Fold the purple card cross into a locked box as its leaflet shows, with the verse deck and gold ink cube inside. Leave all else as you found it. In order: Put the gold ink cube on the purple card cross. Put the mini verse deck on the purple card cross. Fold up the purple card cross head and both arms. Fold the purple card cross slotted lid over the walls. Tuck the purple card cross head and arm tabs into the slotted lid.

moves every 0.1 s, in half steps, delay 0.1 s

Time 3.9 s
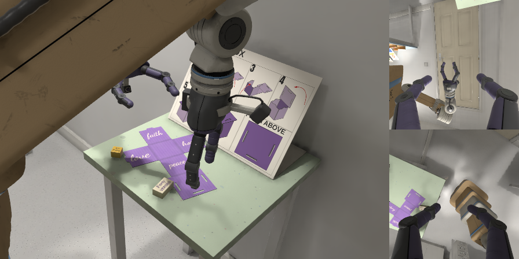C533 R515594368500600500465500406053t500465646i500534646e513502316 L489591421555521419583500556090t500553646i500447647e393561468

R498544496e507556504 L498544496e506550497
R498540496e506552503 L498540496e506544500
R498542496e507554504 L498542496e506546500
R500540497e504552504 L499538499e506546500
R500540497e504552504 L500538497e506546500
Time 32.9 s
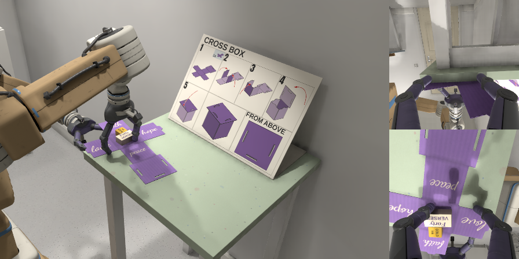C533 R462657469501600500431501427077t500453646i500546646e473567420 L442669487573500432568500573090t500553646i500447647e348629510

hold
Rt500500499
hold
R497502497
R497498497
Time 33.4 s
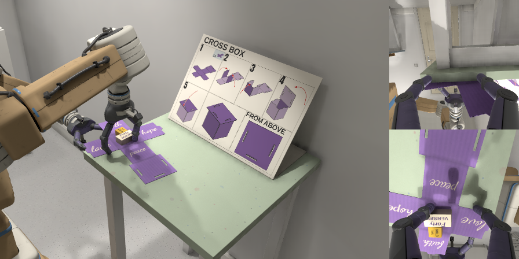C533 R462657469500600500432500427077t500452646i500546647e473567420 L442670488573500432568500573090t500553646i500447647e348629510

R503494497503502500500i500501500
R508488497503506500500t500501501
R518486498500512500500t500500501
R527490500500518500500
R530496503500522500500i500501500
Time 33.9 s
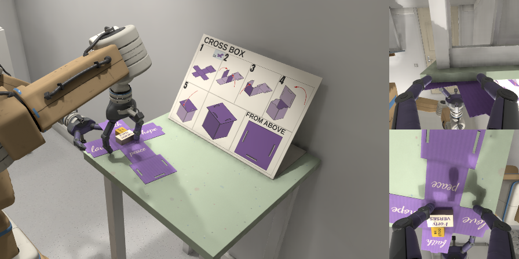C533 R464656469500600500429500430077t500453646i500546647e474566419 L442670488573500432568500573090t500553646i500447647e348629510

R527502503500520500500
R518508501500514500500
R508510500
R501510499
R500508497
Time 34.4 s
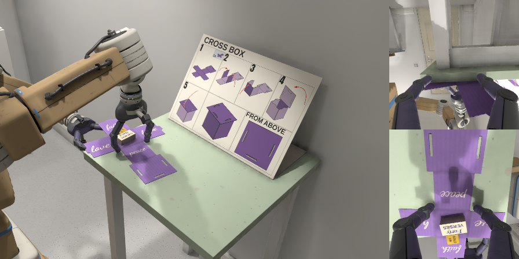C533 R470657470500600500419500441078t500452646i500547647e475568419 L442670488573500432568500573090t500553646i500447647e348629510

hold
R500506497
L500496497
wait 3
R497506497
R493504499i500499501
R489504498501498499500
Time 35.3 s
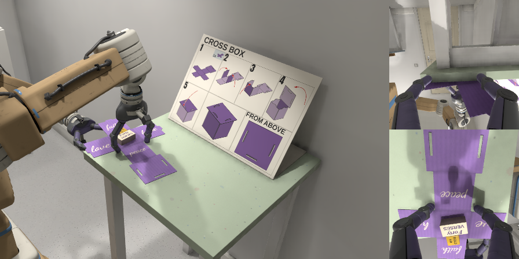C533 R470658470499600500420499441079t500453646i500547646e474569419 L442669488573500432568500573090t500553646i500447647e348629510

R483504498501494499500
R483504495501490499500t500500499
R481504494501486499500i500503501
R481504491501484499500i500505501
R481504491501484499500i500508501
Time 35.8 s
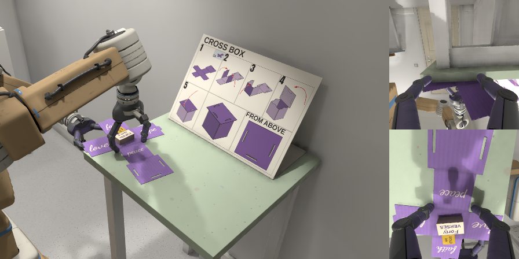C533 R467657470500600500424499435073t500452645i500541646e474568420 L442670488573500432568500573090t500553646i500447647e348629510

R483504492501486499500t500501501i500509501
R484504494501488499500i500510501
R486504498501492499500i500511500
R489504500501494499500i500511500
R490504502
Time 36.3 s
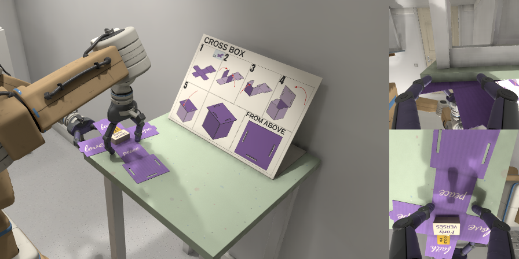C533 R463657469500600500431500428077t500453646i500546647e473567420 L442670488573500432568500573090t500553646i500447647e348629510

R493504502i500507500
hold
Ri500503501
Ri500502501
Ri500501501
Ri500500501
hold
Ri500499501
Ri500498500
R497502497
R497494497t500500499i500497500 L500496500
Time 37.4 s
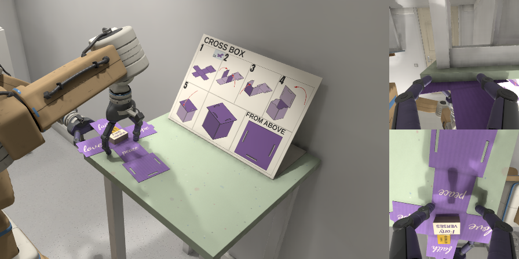C533 R463657470500600500432500427082t500453646i500551647e473567420 L442669488573500432568500573090t500553646i500447647e348629510

R499482499i500497500 L503494506
R497464500501508501500 L507492510
R494452500501518501500e491470498 L509490514
R492456503500540503500e485470502 L511488515
R488470508499564504500t500500501e483482506 L512486516
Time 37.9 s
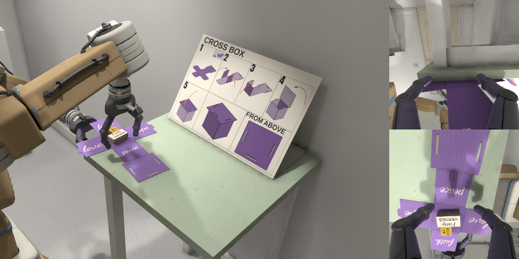C533 R462652470500600500428500431079t500453645i500548646e473564419 L444669490573500432568500573090t500553646i500447647e351628510

R484482512500588506500e486496509 L511484515
R482490513500600506500e489502509 L507480510
R479494514500606506500e492508509 L503480503
R479496514500604508500e496512507 L500476500
R481496512500602508500e497510506 L499476499
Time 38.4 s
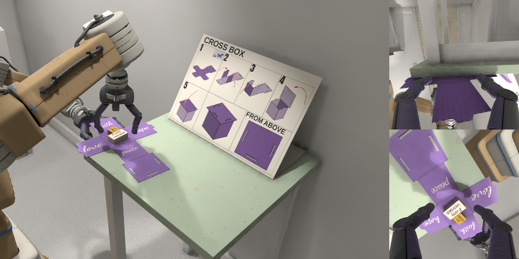C533 R457647474496600502400496509079t500453646i500548646e470562421 L446665494573500432568500573090t500553646i500447647e354625511

R482496511500594506500e496504504 L498478496
R486494509502572504500e496504504 L498484496
R490496505502548504500e497504503 L498488496
R497498500500524503500e497504503
R499498499500508500500
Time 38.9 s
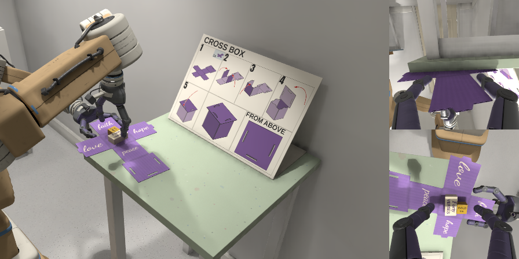C533 R454647477494600506425491565079t500453646i500548646e469562421 L446662494573500432568500573090t500553646i500447647e351625512

R500496497
hold
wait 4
R500498497
hold
hold
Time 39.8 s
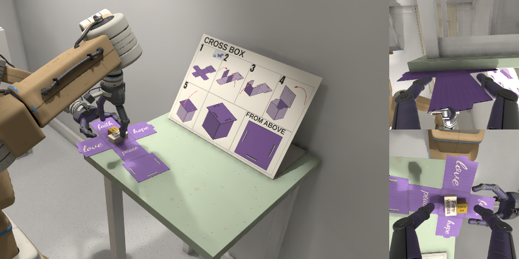C533 R454647477494600506427491568079t500453646i500548646e469562421 L446661494573500432568500573090t500553646i500447647e351625513

L500496497t500493500i500505500
Li500511500
L501496499
Lt500499500i500504500
Lt500504500
Lt500500501i500505499
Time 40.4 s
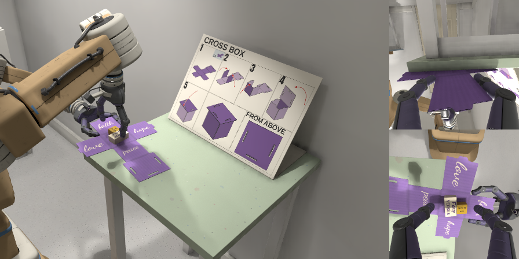C533 R454647477494600506427491568079t500453646i500548646e469562422 L447661494573500432568500573076t500548646i500455647e352624512

Lt500495500i500511499
Lt500492500i500514499
Li500512499
Lt500490499i500511499
Lt500492499i500503500
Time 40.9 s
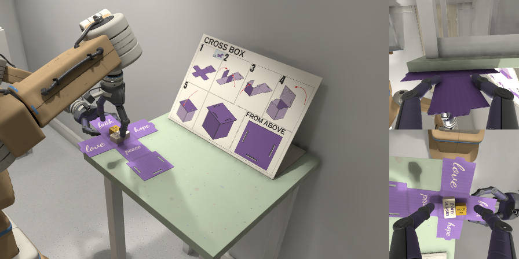C533 R454647477494600506427491568079t500453646i500548646e469562422 L447661494573500432568500573056t500541646i500468646e352624512

Lt500496499i500498500
Lt500501500i500494501
Lt500503501i500494501
Lt500504501i500493501
L498496493t500505500i500493500
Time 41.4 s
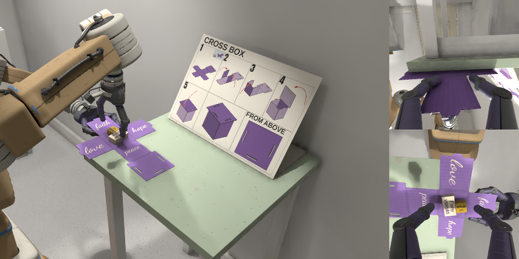C533 R454647477494600506427491568079t500453646i500548646e469562422 L447661494573500432568500573058t500539646i500464647e352624512

L497496492
L494496489t500502500
L491494486
L489496485
L489496485
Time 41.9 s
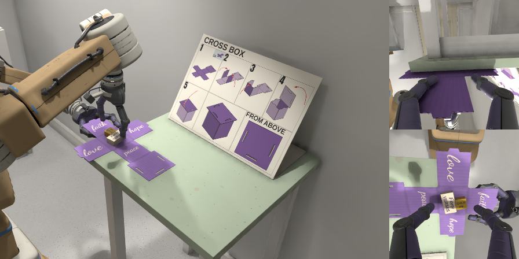C533 R454647477494600506427491568079t500453646i500548646e469562422 L446661492573500432568500573067t500543646i500459646e350625513

L492496488
hold
L498498493
hold
hold
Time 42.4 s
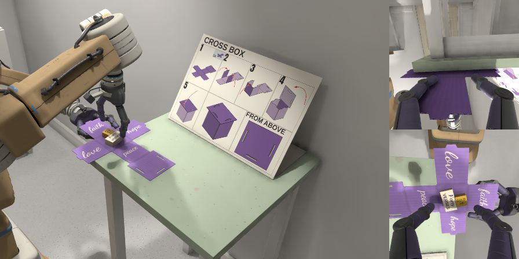C533 R454647477494600506427491568079t500453646i500548646e469562422 L444661491573500432568500573067t500543646i500458646e347626513

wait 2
L501496499
L503496500
L506496503
L507496504
L507496504
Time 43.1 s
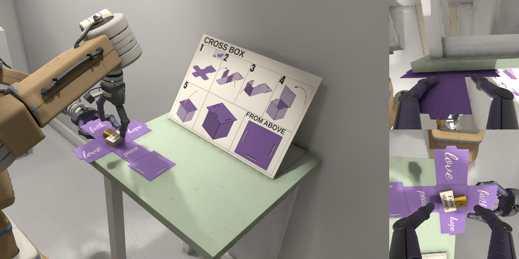C533 R454647477494600506427491568079t500453646i500548646e469562422 L445661491573500432568500573067t500543646i500458646e348626513

L504496501
L501498499
L500502497
L500506497
L500512497
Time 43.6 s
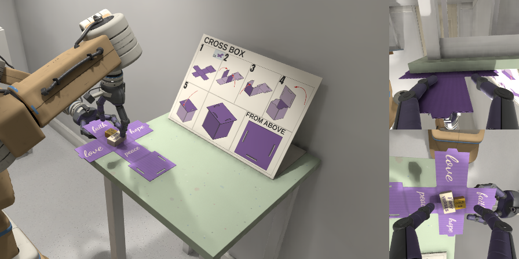C533 R454647477494600506427491568079t500453646i500548646e469562422 L447662492573500432568500573067t500543646i500458646e351625512

L500518497
L498520496
L497518497
L498510496
L498504496
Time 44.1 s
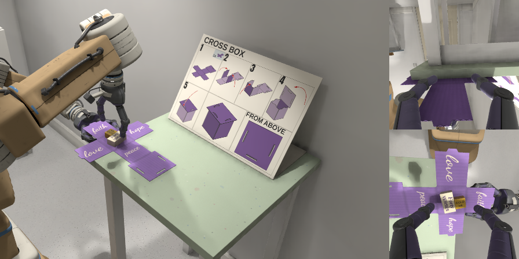C533 R454647477494600506427491568079t500453646i500548646e469562422 L446667492573500432568500573067t500543646i500458646e355626509

hold
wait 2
Rt500504501i500498501
Rt500521505i500489505
Rt500545504i500476509
Rt500563494i500468508
